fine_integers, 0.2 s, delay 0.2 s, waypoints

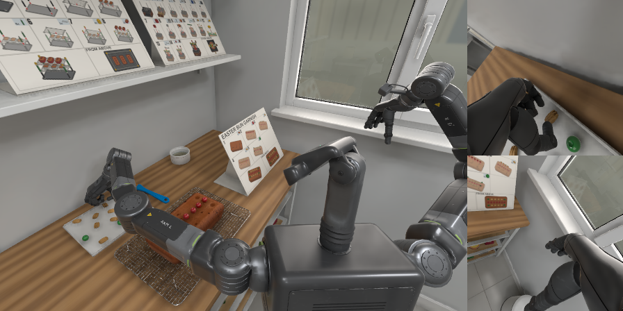R 422 -276 350, 0 0 -100, 100 0 0, 96, tips 15 -12 123, 21 106 124, 4 106 125, -13 107 122, -28 104 102. L 454 753 25, -1 0 -100, 49 -87 0, 16, tips 17 -25 106, 17 -69 107, 6 -44 74, -10 -40 66, -22 -39 60. Base. Camera -256 229 679, 85 -2 -52, -3 -100 0
42194,-27612,35049,22224,22179,20,9600,1497,-1205,12306,2111,10565,12424,396,10632,12533,-1253,10668,12163,-2814,10436,10223,45428,75279,2459,-30353,-8005,103,1609,1660,-2507,10605,1728,-6870,10744,630,-4364,7417,-989,-4038,6602,-2169,-3900,5962,0,0,0

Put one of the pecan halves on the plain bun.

42218,-27623,35035,22239,22201,0,9600,1492,-1200,12307,2112,10562,12425,393,10631,12533,-1256,10666,12164,-2816,10434,10224,45459,75067,2125,-30356,-8003,99,1626,1693,-2571,10582,1655,-6851,10808,629,-4368,7332,-991,-4043,6610,-2151,-3899,5970,-7,-4,-1
